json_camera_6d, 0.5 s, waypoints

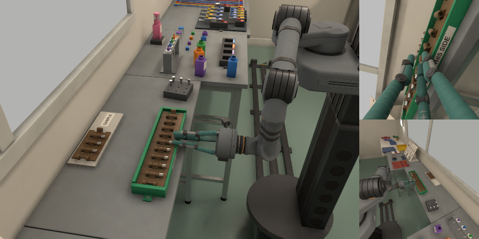R -8 62 1064, -99 -10 13, 14 -10 98, 20. Base. Camera 721, 0 -81 -59
{"arm": {"position": [-0.008, 0.062, 1.064], "rotation": [0.089, -0.989, -0.117, 0.141, -0.103, 0.985], "gripper": 0.020}, "base": [0.000, 0.000, 0.000]}

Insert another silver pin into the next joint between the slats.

{"arm": {"position": [0.000, 0.009, 1.087], "rotation": [0.136, -0.962, -0.236, 0.462, -0.149, 0.874], "gripper": 0.020}, "base": [0.000, 0.000, 0.000]}
